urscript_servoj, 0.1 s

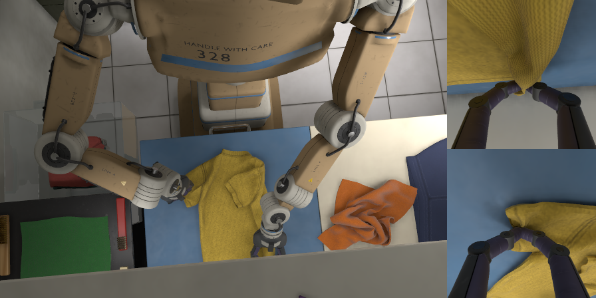R joints 65 30 -94 93 -64 -27 25, 380 -190 836, 15 10 -98, -53 85 0, 0, tips 0 -6 145, 0 4 145. L joints 53 -8 -79 32 -9 -36 -10, 604 41 845, 70 -8 -71, 12 99 0, 0, tips 0 10 144, 0 -6 142. Torso joints 595. Base. Camera 395 -70 1972, -12 1 -99, 8 100 0
servoj([1.1410, 0.5202, -1.6430, 1.6294, -1.1165, -0.4715, 0.4355]) # right
rq_move(255) # right
set_thumb([0.000, -0.006, 0.145]) # right
set_index([0.000, 0.004, 0.145]) # right
servoj([0.9257, -0.1448, -1.3802, 0.5507, -0.1524, -0.6333, -0.1743]) # left
rq_move(255) # left
set_thumb([0.000, 0.010, 0.144]) # left
set_index([0.000, -0.006, 0.142]) # left
set_torso([0.595])
set_base([0.000, 0.000, 0.0000])

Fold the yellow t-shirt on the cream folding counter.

servoj([1.1390, 0.5188, -1.6446, 1.6255, -1.1142, -0.4712, 0.4321]) # right
set_thumb([0.000, 0.023, 0.125]) # right
set_index([0.000, -0.036, 0.113]) # right
servoj([0.9230, -0.1648, -1.3903, 0.5128, -0.1358, -0.6072, -0.1828]) # left
set_thumb([0.000, -0.015, 0.128]) # left
set_index([0.000, 0.028, 0.119]) # left
set_base([0.000, 0.000, 0.0001])
